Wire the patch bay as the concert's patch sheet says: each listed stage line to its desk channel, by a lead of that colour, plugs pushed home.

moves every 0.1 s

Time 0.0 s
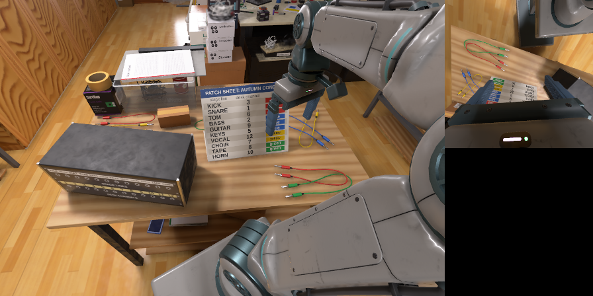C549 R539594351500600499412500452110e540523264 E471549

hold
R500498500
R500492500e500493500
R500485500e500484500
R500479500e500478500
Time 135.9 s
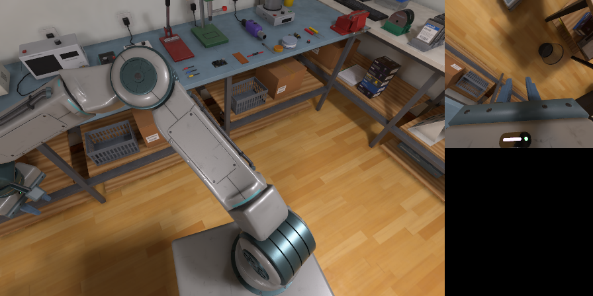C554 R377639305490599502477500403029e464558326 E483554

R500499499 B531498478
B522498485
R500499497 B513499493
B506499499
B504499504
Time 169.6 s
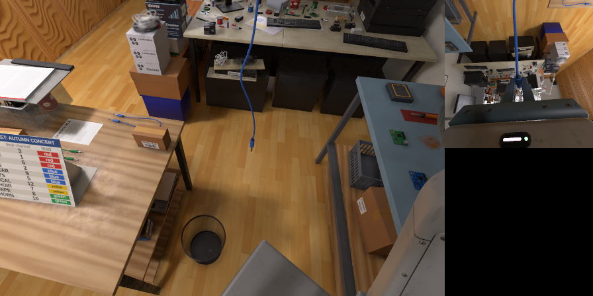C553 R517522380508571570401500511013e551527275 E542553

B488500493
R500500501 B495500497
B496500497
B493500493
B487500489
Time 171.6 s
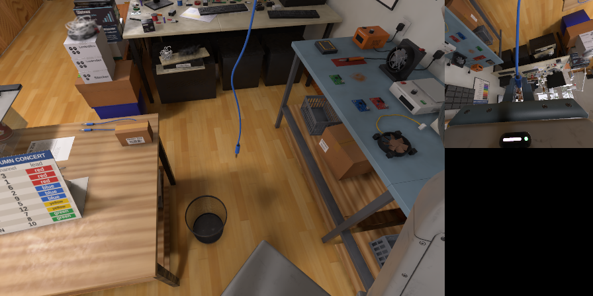C553 R517522380508571570401500511013e552527276 E542553

B427503451
B426503449
R500499500 B425504447
B424504447
B423504447
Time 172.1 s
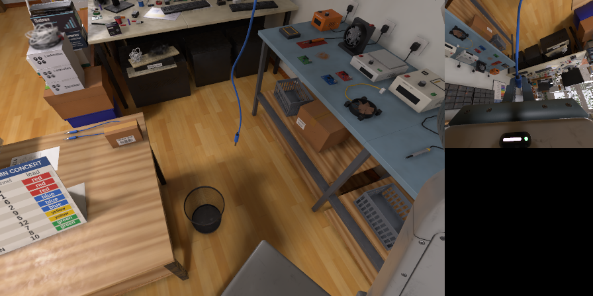C553 R517522381508571570401500511013e552527276 E542553

R499500499 B423504449
B423504447
B424504448
B425504449
B426504450
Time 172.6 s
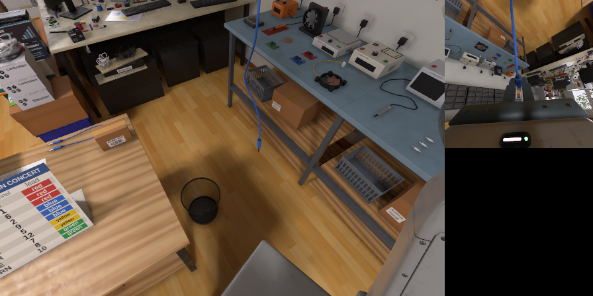C553 R517522380508571570401500511013e552527276 E542553

B427504451
B429503453
B432503455
B434503456
B437503457
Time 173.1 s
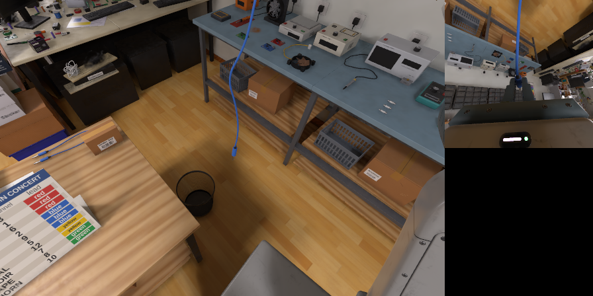C553 R517522380508571570401500511013e551527273 E542553

B440503461
B443502463
R500500501 B447502466
B451502469
B455501471
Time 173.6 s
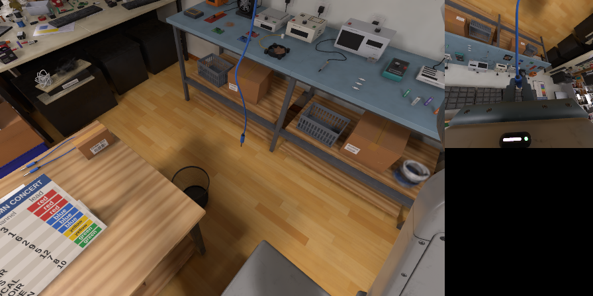C553 R517522381508571570401500511013e552527276 E542553

B459501475
B463501477
R500500500 B468501479
B473500484
R499500500 B478500488
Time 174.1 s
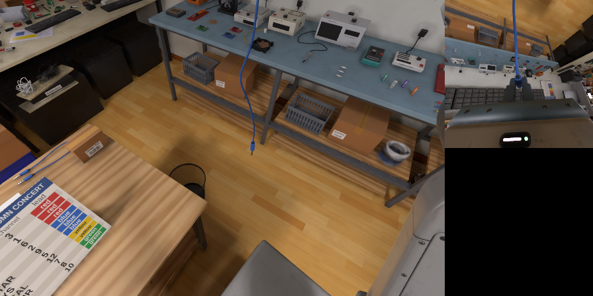C553 R517522381508571570401500511013e552527276 E542553

B482500490
B487500491
B493500494
B497500498
B495500503
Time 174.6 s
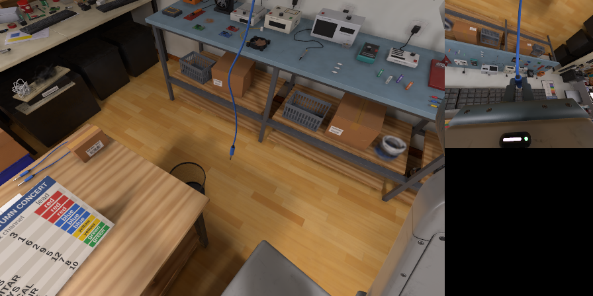C553 R516522380508571570401500511013e552527276 E542553

B489500512
R499499498 B480500523
B472499535
R497499498 B465499545
B459498554
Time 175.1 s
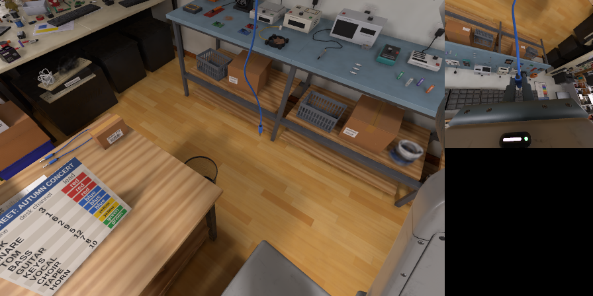C553 R516522380508571570401500511013e551527275 E542553

B453497560
B447496567
B442495572
R499499498 B437495576
B434494579
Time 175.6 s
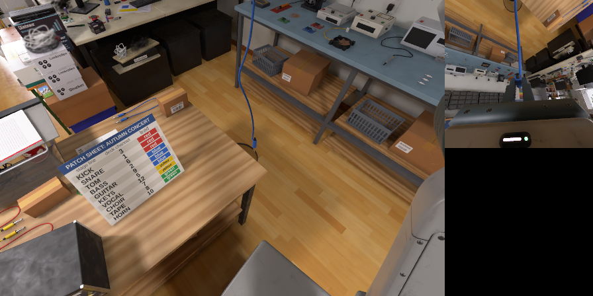C553 R516522380508571570401500511013e551527275 E542553

B431494581
B429493584
B428493583
B428493583
R500500499 B428493581
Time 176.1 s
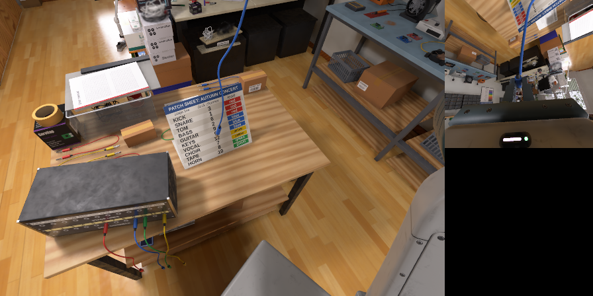C553 R516522380508571570401500512013e552527276 E542553

R501500499 B430494579
B432494577
B435494573
B439495570
B444495563
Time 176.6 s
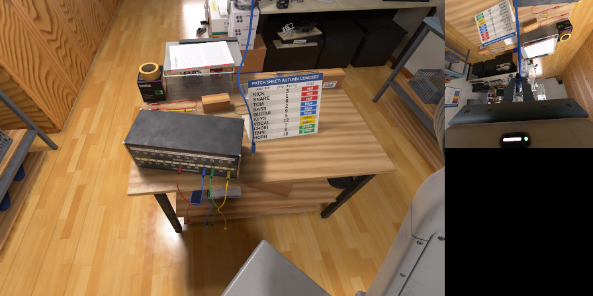C553 R516522380508571570401500512013e552527276 E542553

B449496557
B454497551
R502500500 B461497542
R503500501 B468498535
R503500501 B475498524
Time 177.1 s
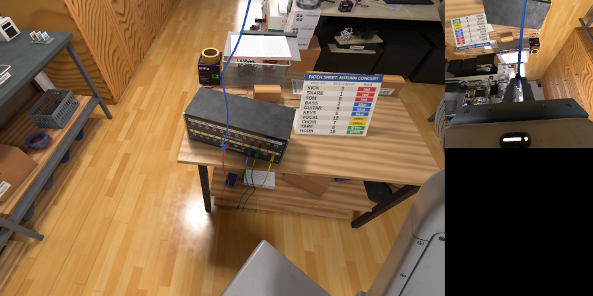C553 R516522380508571570401500512013e552527276 E542553

B482499514
R503500501 B490499507
hold
hold
hold
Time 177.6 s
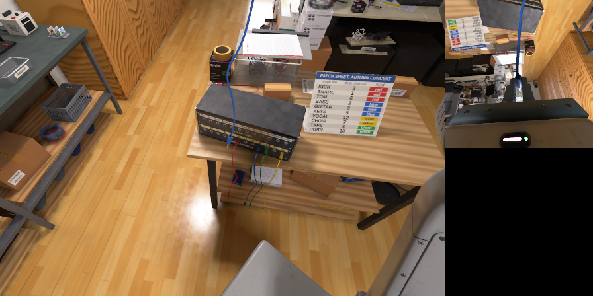C553 R516522381508571570401500512013e551527276 E542553

hold
hold
hold
hold
hold
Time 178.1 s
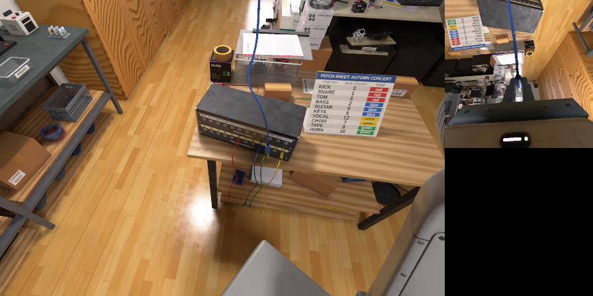C553 R516522381508571570401500511013e551527276 E542553

hold
hold
B500500500
hold
hold
